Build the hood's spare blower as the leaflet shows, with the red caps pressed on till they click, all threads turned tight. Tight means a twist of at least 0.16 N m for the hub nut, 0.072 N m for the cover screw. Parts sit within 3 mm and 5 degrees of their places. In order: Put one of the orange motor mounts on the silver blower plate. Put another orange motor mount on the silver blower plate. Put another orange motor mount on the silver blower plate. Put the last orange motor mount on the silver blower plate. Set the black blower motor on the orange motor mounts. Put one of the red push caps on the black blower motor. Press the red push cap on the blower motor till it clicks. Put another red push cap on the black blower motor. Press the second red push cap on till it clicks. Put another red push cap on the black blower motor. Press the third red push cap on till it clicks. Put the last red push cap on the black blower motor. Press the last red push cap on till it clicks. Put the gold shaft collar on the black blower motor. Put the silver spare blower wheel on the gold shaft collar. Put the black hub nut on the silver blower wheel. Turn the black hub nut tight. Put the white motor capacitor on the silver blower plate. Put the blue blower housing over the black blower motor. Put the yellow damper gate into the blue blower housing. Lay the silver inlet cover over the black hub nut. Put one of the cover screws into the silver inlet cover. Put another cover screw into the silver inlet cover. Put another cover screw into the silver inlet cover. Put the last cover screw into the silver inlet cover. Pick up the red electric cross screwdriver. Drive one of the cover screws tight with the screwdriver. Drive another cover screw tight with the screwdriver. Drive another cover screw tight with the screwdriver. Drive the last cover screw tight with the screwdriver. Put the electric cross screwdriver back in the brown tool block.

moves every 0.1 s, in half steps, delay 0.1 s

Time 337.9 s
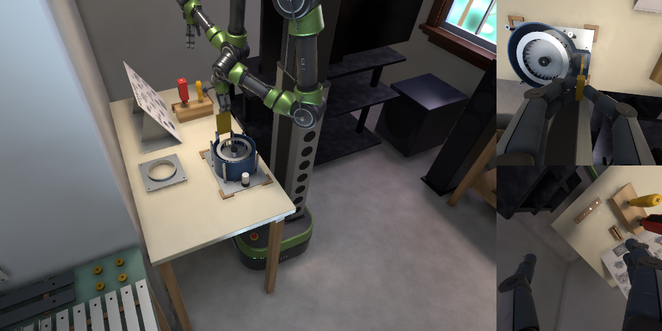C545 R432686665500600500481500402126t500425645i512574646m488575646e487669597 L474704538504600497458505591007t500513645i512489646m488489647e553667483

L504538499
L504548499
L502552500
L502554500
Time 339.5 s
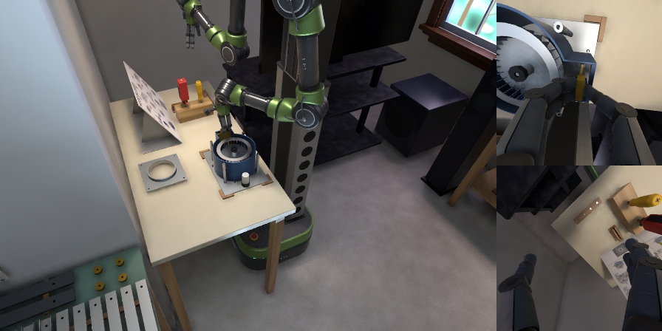C545 R432686665500600500481500402126t500425645i512574646m488575646e487669597 L474730539504600497458505591007t500513645i512489646m488489647e555667482

Lt500489495i500510496m500510495
Lt500496499i500503499m500504499
Lt500501500i500499500m500499500
Lt500502500i500498500m500498500
Lt500503500i500497500m500497500
Lt500504500i500496500m500496500
Lt500505500i500495500m500495500
Lt500503500
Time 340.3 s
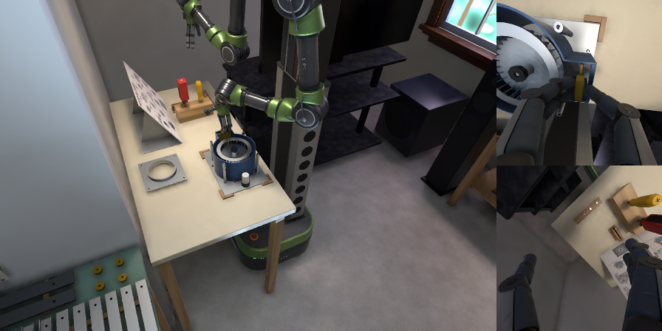C545 R432686665500600500481500402126t500425645i512574646m488575646e487669597 L474730538504600496458505591016t500518645i512485647m488485647e555667482

hold
hold
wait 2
L502490500t500508500i500491500m500492500
L502476500t500516500i500483500m500483500
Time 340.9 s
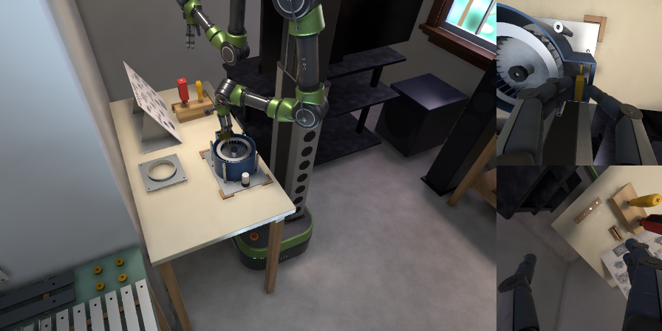C545 R432686665500600500481500402126t500425645i512574646m488575646e487669597 L474730538504600497458505591021t500520645i512482647m488482647e555667482

L502460500t500523500i500476500m500476500
L500452498t500526500i500474500m500474500
L489450491500498500500t500527500i500473500m500473500
L472458484500496500500t500527499i500474499m500474499
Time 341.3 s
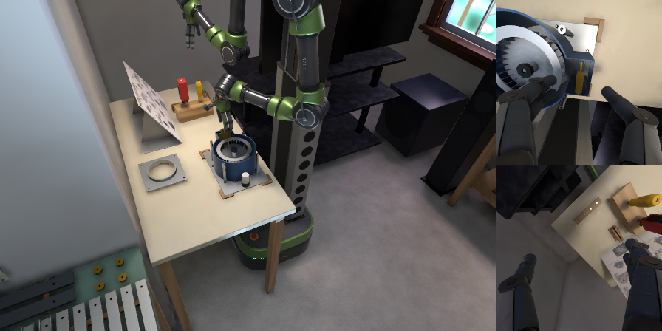C545 R432686665500600500481500402126t500425645i512574646m488575646e487669597 L474724538503600497458505591076t500547646i512454647m488455648e555667482

L443484467500494502500t500522500i500477499m500476499
L417510455500492502500t500515499i500485499m500485499
L395532443502490502500i500492499m500492499
L383542437502488502500m500498500
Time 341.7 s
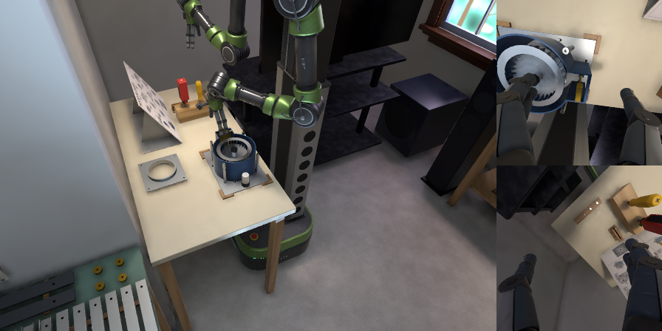C545 R432686665500600500481500402126t500425645i512574646m488575646e487669597 L465722534503600497455504589126t500574645i512428647m488427647e552668486

L376548432500488502500i500499500
L374548430501486504500
L374548430501486504500
L376548430501486504500
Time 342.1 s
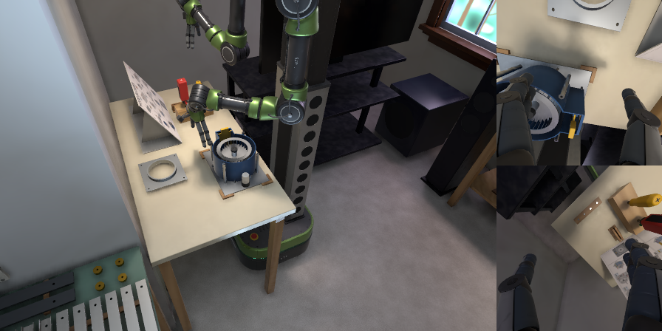C545 R432686665500600500481500402126t500425645i512574646m488575646e487669597 L446729524503600498449503586126t500575645i512426646m488426647e540669492

L376548430501488504500
L376548432501488504500
L374546432501488504500
L376548434501488504500
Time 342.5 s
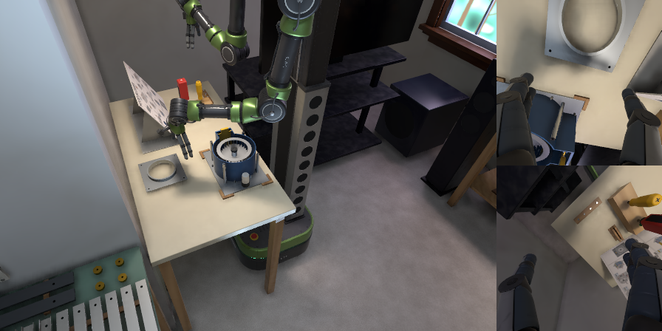C545 R432686665500600500481500402126t500425645i512574646m488575646e487669597 L426736513501600499443501582126t500575645i512426646m488426647e523669494

L389552438501488504500
L406558448500490502500
L439556464500492502500
L467550478
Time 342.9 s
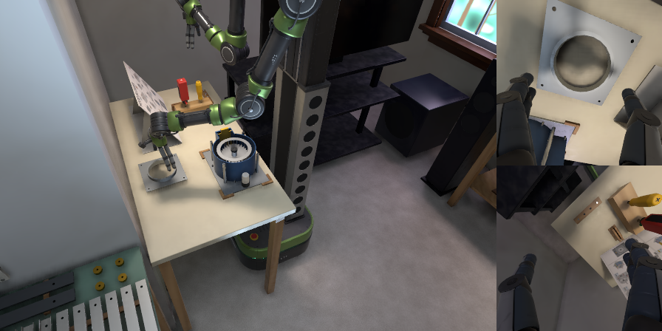C545 R432686665500600500481500402126t500425645i512574646m488575646e487669597 L408745504501600500438501579126t500575645i512426646m488426647e503664492

L488534489
hold
hold
hold
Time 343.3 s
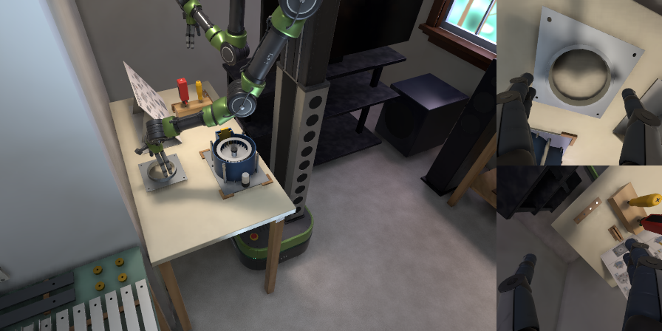C545 R432686665500600500481500402126t500425645i512574646m488575646e487669597 L405750502500600500437500578126t500575645i512426646m488426647e495661491

hold
L502514502
L503526504
L504542503
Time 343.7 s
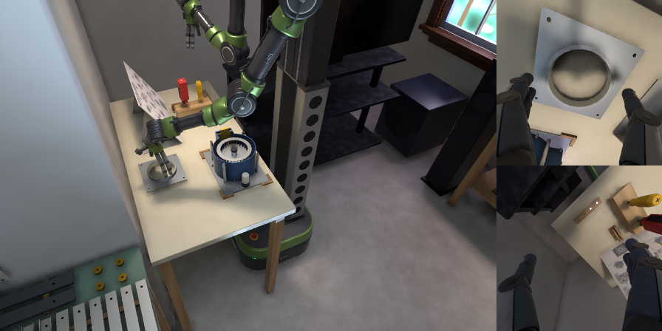C545 R432686665500600500481500402126t500425645i512574646m488575646e487669597 L405751502500600500437500578126t500575645i512426646m488426647e495660491

L503550504
L502548502
L502540502
L502528500
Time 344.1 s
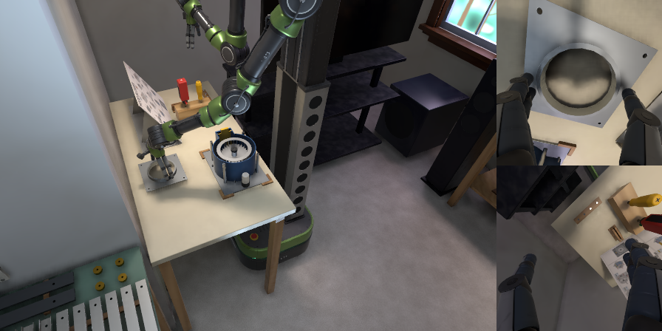C545 R432686665500600500481500402126t500425645i512574646m488575646e487669597 L405758503500600500437500578126t500575645i512426646m488426647e491658491

hold
hold
hold
hold
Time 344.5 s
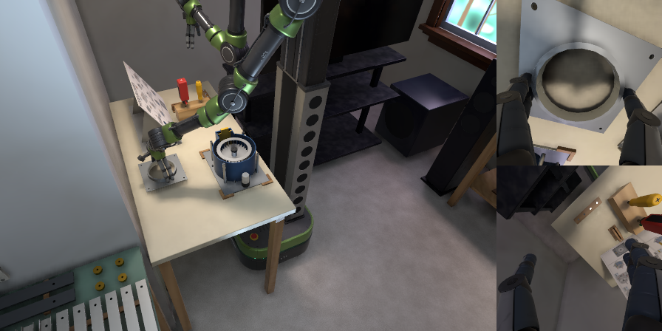C545 R432686665500600500481500402126t500425645i512574646m488575646e487669597 L405760503500600500437500578126t500575645i512426646m488426647e488657491

hold
Lt500495501i500505500m500504500
Lt500494500i500506500m500505500
Li500505500m500505500
L502502500t500498500i500501500m500501500
Lt500493503i500506502m500506502
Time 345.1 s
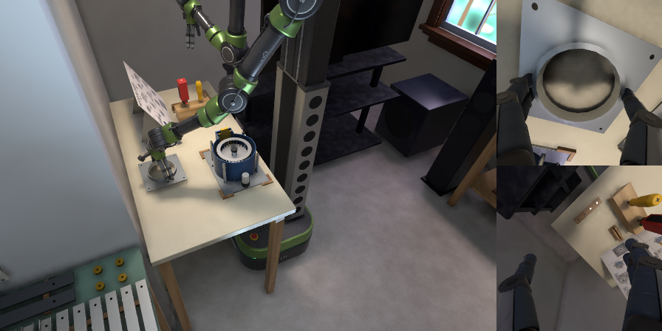C545 R432686665500600500481500402126t500425645i512574646m488575646e487669597 L405760503500600500437500578125t500571645i512430646m488429646e488657491

Lt500486505i500511504m500511504
Lt500481505i500516504m500516504
Lm500515504
Lm500515504
Lt500482504
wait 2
L502492500
L502478500
L506458499
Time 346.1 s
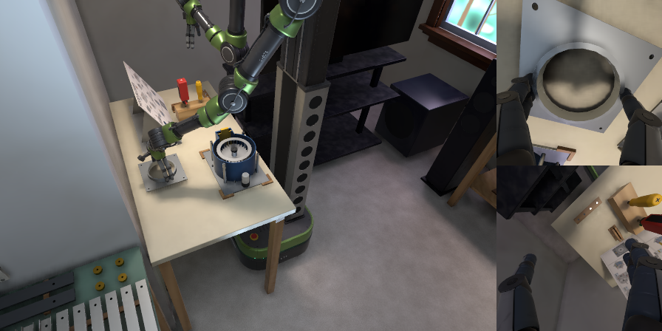C545 R432686665500600500481500402126t500425645i512574646m488575646e487669597 L405760503500600500437500578122t500569646i512431647m488430647e488657491

L512438500
L537418503
L559404506
L582396509
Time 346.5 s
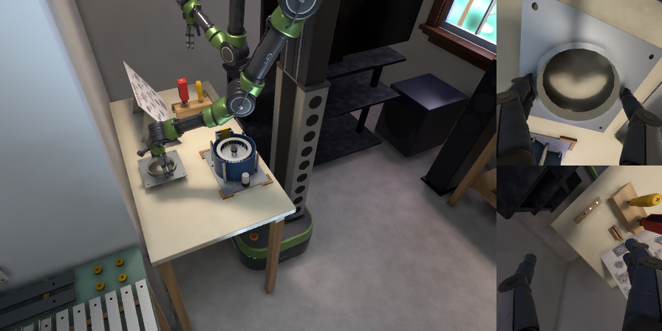C545 R432686665500600500481500402126t500425645i512574646m488575646e487669597 L406752503500600500437500578122t500569646i512431647m488430647e497661492

L592392510
L596390511
L598392511
L600394511
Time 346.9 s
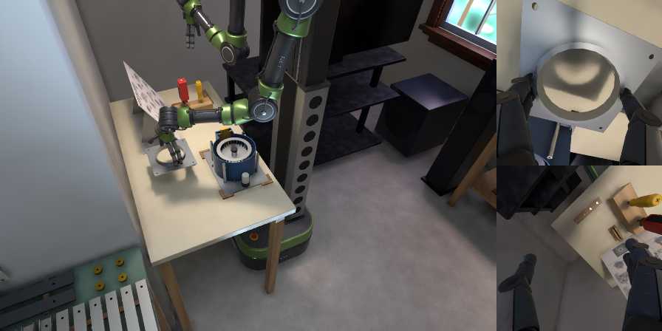C545 R432686665500600500481500402126t500425645i512574646m488575646e487669597 L420735505500600500437500578122t500569646i512431647m488430647e516668493

L603396512
L611406513
L619422514
L631446517
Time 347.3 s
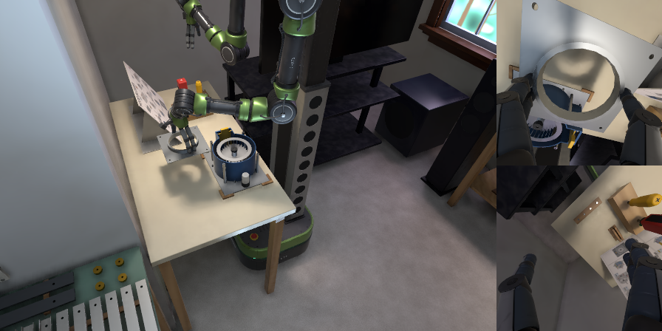C545 R432686665500600500481500402126t500425645i512574646m488575646e487669597 L435719507500600500437500578122t500569646i512431647m488430647e533669493

L638470518
L642498517
L642518517
L640536517
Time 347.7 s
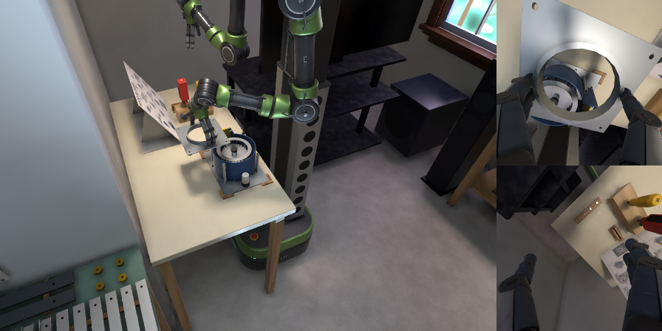C545 R432686665500600500481500402126t500425645i512574646m488575646e487669597 L456712509500600500437500578122t500569646i512431647m488430647e553668492

L635544516
L621554514
L600560511
L568558507
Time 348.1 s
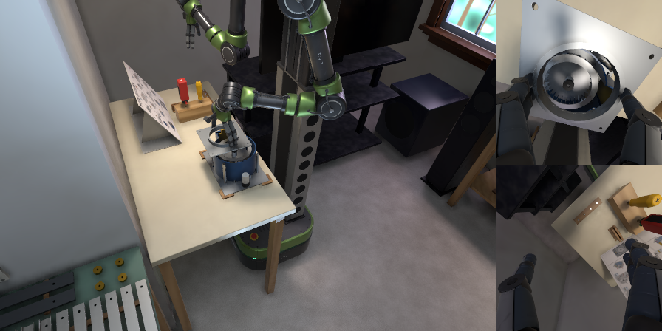C545 R432686665500600500481500402126t500425645i512574646m488575646e487669598 L477719512500600500437500578122t500569646i512431647m488430647e574661489

L539550503
L516534502
hold
hold
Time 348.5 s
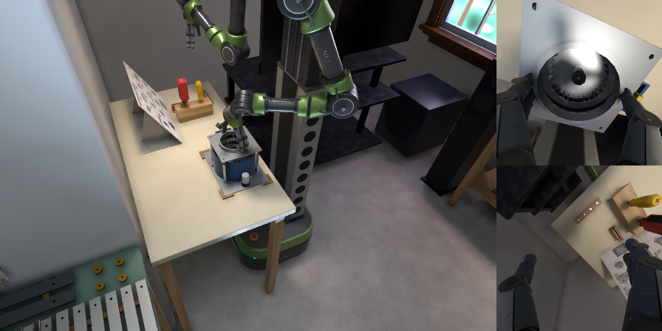C545 R432686665500600500481500402126t500425645i512574646m488575646e487669598 L486727513500600500437500578122t500569646i512431647m488430647e581658486

hold
hold
L500504500
L498508500500502500500
L498510500
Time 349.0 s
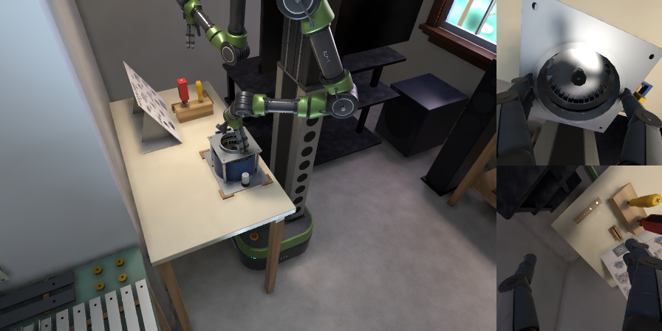C545 R432686665500600500481500402126t500425645i512574646m488575646e487669597 L486728513500600500437500578122t500569646i512431647m488430647e581658485

L498510498
L500508498
L500506500500500498500
hold
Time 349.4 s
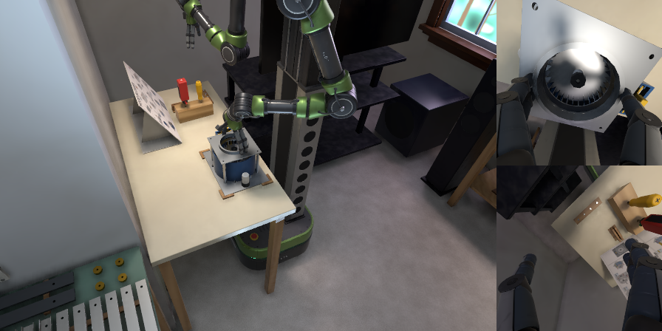C545 R432686665500600500481500402126t500425645i512574646m488575646e487669597 L485729513500600500438500578122t500569646i512431647m488430647e580658486

hold
hold
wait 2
L504498497500500502500
hold
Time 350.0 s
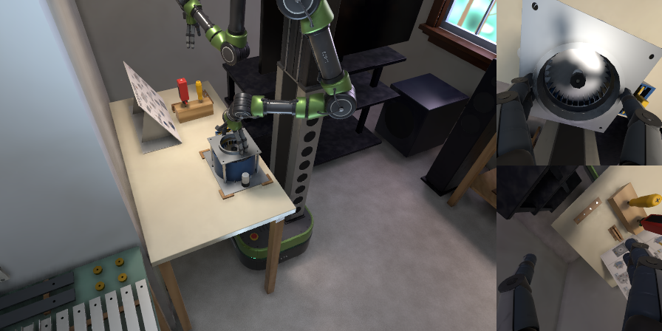C545 R432686665500600500481500402126t500425645i512574646m488575646e487669597 L485729513501600500438501578122t500569646i512431647m488430647e579658486

L504498497
hold
L502504500
L502508500
